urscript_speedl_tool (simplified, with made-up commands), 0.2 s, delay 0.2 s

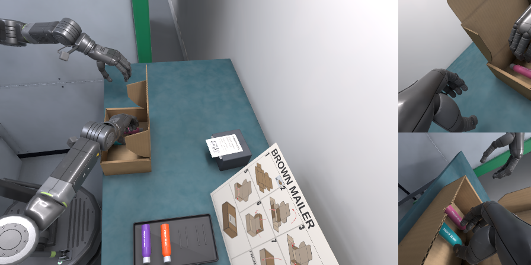R -186 760 557, 33 93 16, -14 -12 98, 37, tips 15 21 124, 21 73 126, 4 73 126, -12 72 121, -28 75 109. L -249 682 769, 25 97 -3, -96 25 10, 52, tips 15 -13 124, 21 -80 125, 3 -81 125, -12 -81 122, -27 -83 109. Base. Camera 1671, 7 79 61, 100 -9 0

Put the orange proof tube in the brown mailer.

right: speedl(in_tool([-0.009, -0.002, -0.093, 0.05, 0.04, -0.01]), a=5)
right: rq_move(149)
right: set_thumb([0.000, -0.007, 0.000])
right: set_index([0.000, 0.010, 0.000])
right: set_middle([0.000, 0.010, 0.000])
right: set_ring([0.000, 0.012, 0.000])
right: set_little([0.000, 0.009, 0.000])
left: speedl(in_tool([0.000, 0.000, 0.000, 0.00, 0.00, 0.00]), a=5)
left: rq_move(116)
left: set_thumb([0.000, 0.000, 0.000])
left: set_index([0.000, 0.000, 0.000])
left: set_middle([0.000, 0.000, 0.000])
left: set_ring([0.000, 0.000, 0.000])
left: set_little([0.000, 0.000, 0.000])
set_base([0.000, 0.000, 0.00])
